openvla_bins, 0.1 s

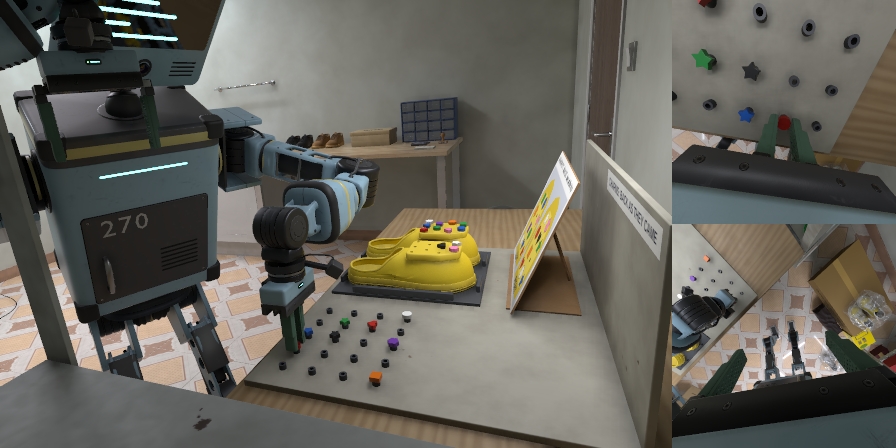R -312 -107 602, 10 96 27, -78 25 -58, 110. L -72 206 776, 9 96 25, -38 27 -89, 18. Base. Camera 440, -10 -96 -28

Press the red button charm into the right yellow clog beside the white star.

128 128 128 128 128 128 255 128 126 127 128 128 128 1 128 128 128
